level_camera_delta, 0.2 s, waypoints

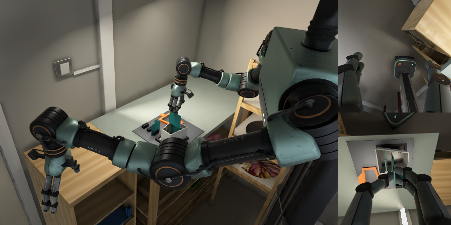R 94 706 1046, -5 100 -6, -65 -7 -76, 0, tips 0 -9 144, 12 7 146, -12 7 146. L -259 643 500, 0 100 0, 20 0 98, 126, tips 0 75 145, 12 -74 147, -12 -74 147. Base. Camera 904, 5 57 82, 100 -9 0

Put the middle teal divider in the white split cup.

R500501499499501502500t500509496i500493497m500493497 L500500500500500500500 B500500500
